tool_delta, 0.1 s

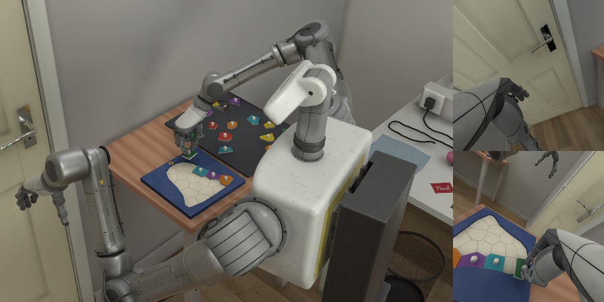R -84 1273 1569, 0 100 1, -81 0 -59, 1, tips 17 38 134, 17 64 136, 6 47 77, -11 44 68. L -416 1117 1118, 0 100 0, 86 0 -51, 104, tips 9 10 133, 25 -112 135, 6 -113 135, -11 -113 131. Base. Camera 1341, 2 63 78, 100 -3 0

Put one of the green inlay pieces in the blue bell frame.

R517513516500501488499t500503499i500498499m500500500r500500500 L500500500500500500500 B500500500
